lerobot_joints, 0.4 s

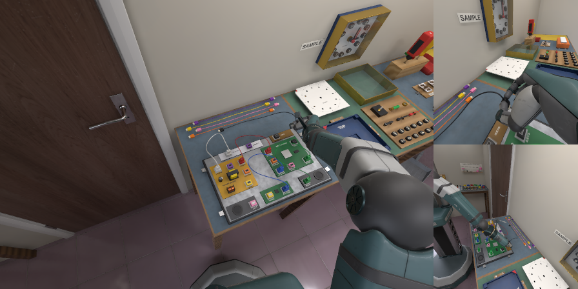R joints -62 53 85 -9 59, 374 670 80, -25 63 -74, 95 32 -5, 3, tips 18 34 106, 18 58 108, 6 45 62. Torso joints 640. Base. Head 77 58. Camera -46 240 742, 12 51 -85, 98 -22 0
{"j1.pos": -62.0, "j2.pos": 52.5, "j3.pos": 85.0, "j4.pos": -9.3, "j5.pos": 59.0, "grip.pos": 3, "thumb_x.pos": 18.0, "thumb_y.pos": 33.8, "thumb_z.pos": 106.3, "index_x.pos": 18.2, "index_y.pos": 58.4, "index_z.pos": 107.9, "middle_x.pos": 6.3, "middle_y.pos": 45.0, "middle_z.pos": 62.2, "t1.pos": 639.7, "forward.pos": 0.0, "left.pos": 0.0, "turn_left.pos": 0.0, "pan.pos": 77.4, "tilt.pos": 58.4}

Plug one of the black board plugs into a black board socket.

{"j1.pos": -61.8, "j2.pos": 52.8, "j3.pos": 84.7, "j4.pos": -9.2, "j5.pos": 59.0, "grip.pos": 0, "thumb_x.pos": 18.8, "thumb_y.pos": 44.8, "thumb_z.pos": 100.3, "index_x.pos": 20.2, "index_y.pos": 47.5, "index_z.pos": 101.0, "middle_x.pos": 6.3, "middle_y.pos": 44.3, "middle_z.pos": 61.5, "t1.pos": 639.7, "forward.pos": -75.1, "left.pos": 3.5, "turn_left.pos": -5.6, "pan.pos": 77.2, "tilt.pos": 58.4}
